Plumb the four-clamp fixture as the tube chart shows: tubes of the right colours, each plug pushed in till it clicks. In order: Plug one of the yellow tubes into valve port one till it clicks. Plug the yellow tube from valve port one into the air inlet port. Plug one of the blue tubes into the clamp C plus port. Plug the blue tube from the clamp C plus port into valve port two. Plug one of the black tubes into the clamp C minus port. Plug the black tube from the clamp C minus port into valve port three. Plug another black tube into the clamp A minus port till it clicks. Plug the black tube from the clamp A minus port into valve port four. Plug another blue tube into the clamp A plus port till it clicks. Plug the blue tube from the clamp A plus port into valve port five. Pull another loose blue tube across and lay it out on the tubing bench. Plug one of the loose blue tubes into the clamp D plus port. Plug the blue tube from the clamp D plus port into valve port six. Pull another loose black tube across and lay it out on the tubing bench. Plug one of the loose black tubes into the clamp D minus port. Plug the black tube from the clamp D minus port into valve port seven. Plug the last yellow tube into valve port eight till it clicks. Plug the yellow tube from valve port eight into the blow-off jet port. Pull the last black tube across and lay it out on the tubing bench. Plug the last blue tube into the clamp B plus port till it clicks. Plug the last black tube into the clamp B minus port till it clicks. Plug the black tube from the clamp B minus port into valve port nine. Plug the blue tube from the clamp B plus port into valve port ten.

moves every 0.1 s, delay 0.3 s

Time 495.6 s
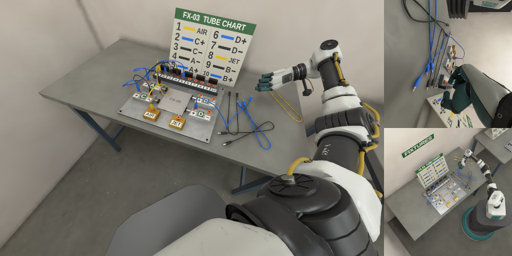C557 R587593378446561558427500432011t517529607i517565608m507544574r490540566l479539560e606559294 E473548

R499478500500503500500
R500466503500507500500
R501462507500512500500
R502469513501516500500
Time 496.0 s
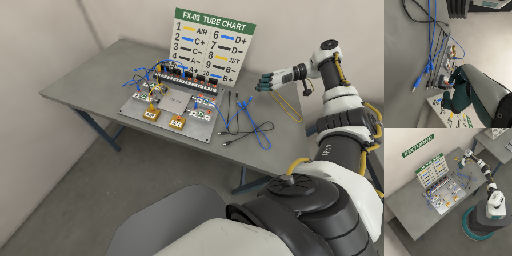C557 R587592378446561558427500432011t517529607i517565608m507544574r490540566l479539560e606558294 E473548

R502481517501517500500
R503491516500515500500
R502496513500512500500
R501498506501507500500
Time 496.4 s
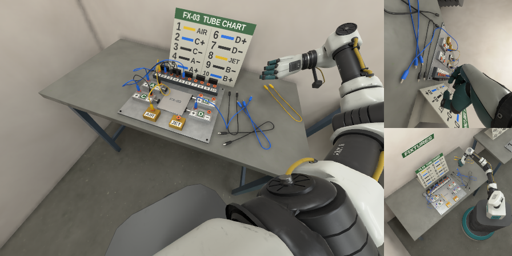C557 R589578384458561567416500446011t517529607i517565608m507544574r490540566l479539560e610549290 E473548

R500498501
hold
hold
hold
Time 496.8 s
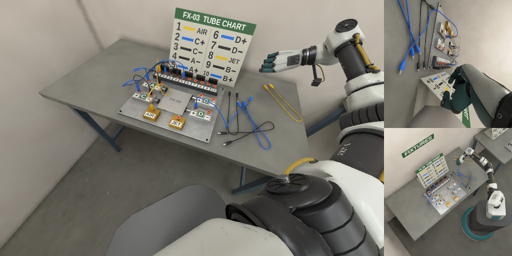C557 R590577389467561572409500459011t517529607i517565608m507544574r490540566l479539560e611547289 E473548

B501502498
B506507493
B512514486
B519522479
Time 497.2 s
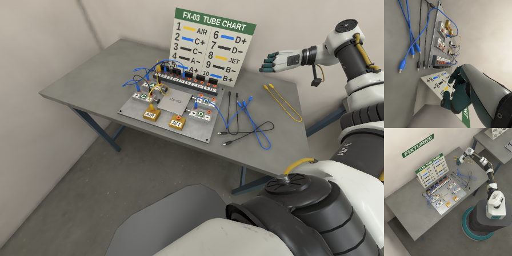C557 R590577389467561572409500459011t517529607i517565608m507544574r490540566l479539560e610547289 E473548

B524529472
B530535465
B535539460
B539543456
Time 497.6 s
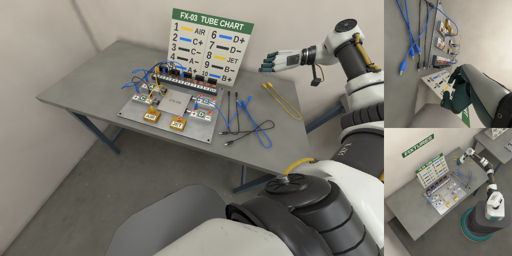C557 R589577389467561572409500459011t517529607i517565608m507544574r490540566l479539560e609547290 E473548

B542547452
B544549450
B546551448
B546551448
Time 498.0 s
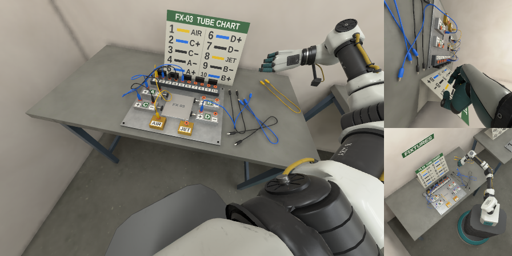C557 R590577389467561572409500459011t517529607i517565608m507544574r490540566l479539560e608547289 E473548

B544550449
B542548452
B540545454
B536540459
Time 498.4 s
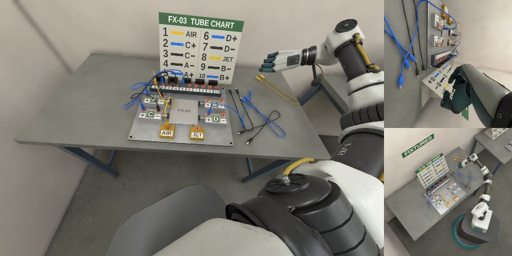C557 R590577389467561572409500459011t517529607i517565608m507544574r490540566l479539560e609547289 E473548

B531535465
B525528471
B519522477
B512515485
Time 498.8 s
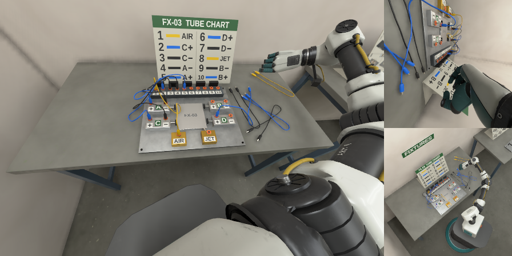C557 R591577389467561572409500459011t517529607i517565608m507544574r490540566l479539560e611547290 E473548

B506508493
hold
hold
hold
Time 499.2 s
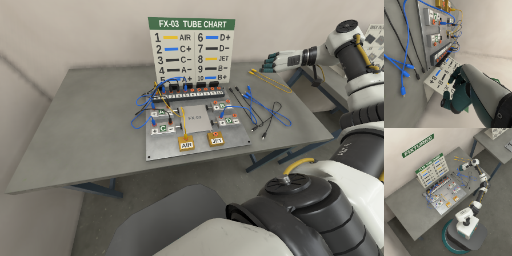C557 R591577389467561572409500459011t517529607i517565608m507544574r490540566l479539560e612547289 E473548

hold
hold
hold
hold
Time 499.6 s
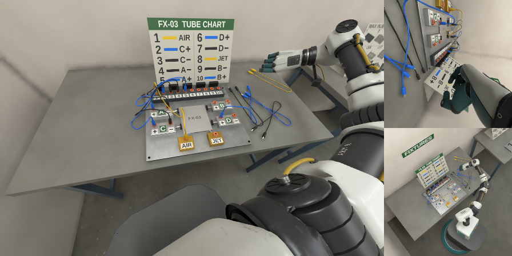C557 R590577389467561572409500459011t517529607i517565608m507544574r490540566l479539560e610547290 E473548

R499498498500501500500
R500498504500505500500
R501499512500510500500
R502504521500517500500
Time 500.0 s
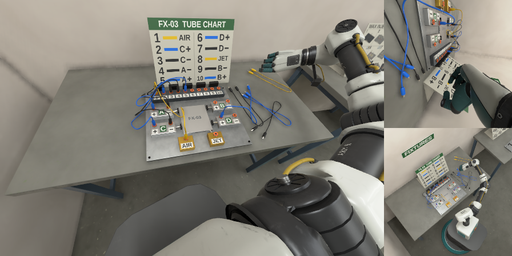C557 R590577390468561572409500459011t517529607i517565608m507544574r490540566l479539560e611547290 E473548

R503513526500521500500
R503530522500520500500
R502544515501517500500
R501548508501513499500
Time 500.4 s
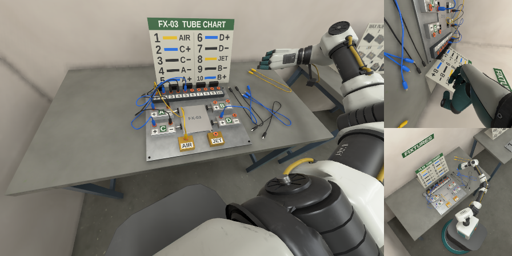C557 R592580398483562577402500479011t517529607i517565608m507544574r490540566l479539560e610550290 E473548

R500543505501509499500
R499534502500505500500
R499524500
R500513499
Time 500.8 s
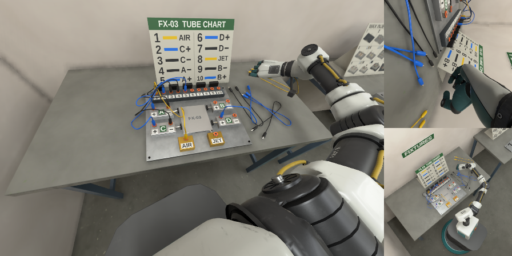C557 R593596403497561579400500496011t517529607i517565608m507544574r490540566l479539560e610553289 E473548

R500505498
R499500497
hold
R499498498
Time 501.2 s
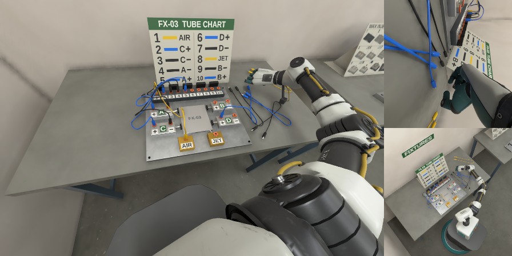C557 R593606404499562579400500499011t517529607i517565608m507544574r490540566l479539560e608562290 E473548

hold
hold
hold
R500504497
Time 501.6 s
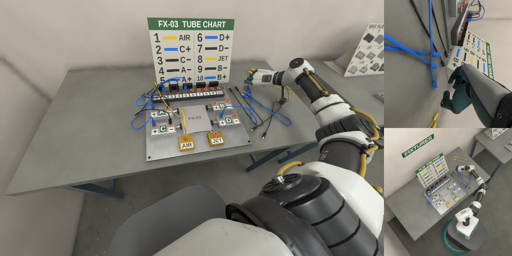C557 R593606404499562579400500499011t517529607i517565608m507544574r490540566l479539560e608562290 E473548

R500511497
R499516498500501500500
R499515498
R499512498
R499510498
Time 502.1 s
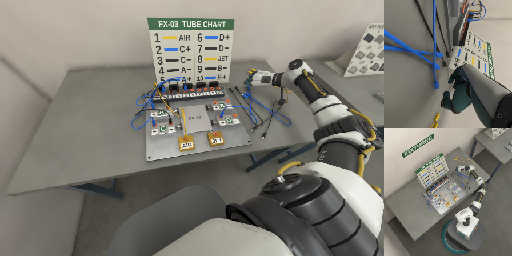C557 R593609404499562579400500499011t517529607i517565608m507544574r490540566l479539560e607565290 E473548

R499507498
R500505498t500505500i500495500
R500502498
R499501498i501495500
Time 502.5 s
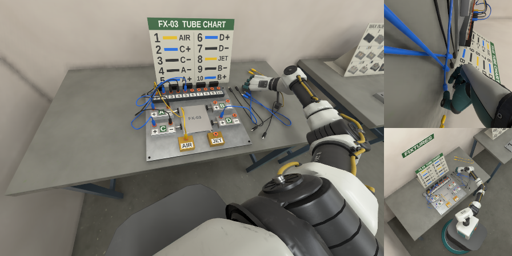C557 R593615404500562579400500500011t517529607i517565608m507544574r490540566l479539560e606569291 E473548

Ri501495500
Ri501495500
Rt501502500i501495500
Rt501500500i500499500
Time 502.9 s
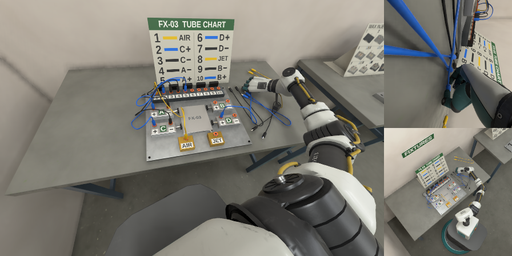C557 R593616405500561579400500500004t517533606i518561608m507544574r490540566l479539560e605570291 E473548

R501499498t501504497i501495497m500500499r500500499l500501499
R501495498t502510494i502490494m500500497r500500497l500500497
R500490498t502514492i503486491l501500497
R499485497t501512494i502488493m500500497r500500497l501500497
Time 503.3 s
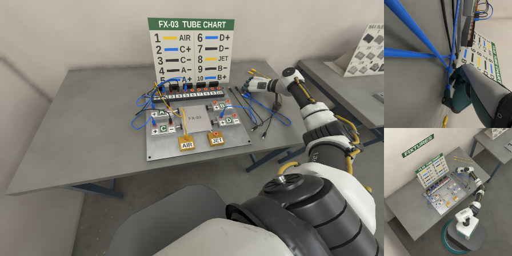C557 R593616405500562579400500500003t517534607i518559608m507544574r490540566l479539560e605570291 E473548

R499481497t500508496i501491496m500500497r500500497l501501497
R499481497t500506497i501493497m500500497
R499487498m500500497r500500497l500500498
Rm500500497r500501497l500500498
